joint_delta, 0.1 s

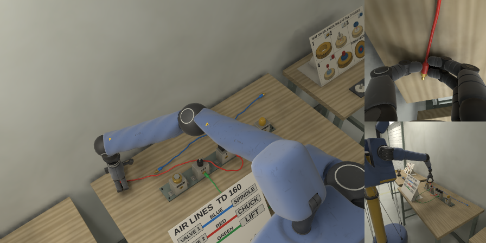R joints 83 -10 -124 45 -60 17 -9, 903 161 2, 0 0 -100, -95 33 0, 11, tips 0 -18 159, 15 15 160, -15 16 160. Torso joints 894. Base. Camera -131 388 1675, 54 -31 -78, -60 -80 -9

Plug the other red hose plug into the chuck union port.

R499499499499500500500501t500498500i500495500m500501500 B500500500
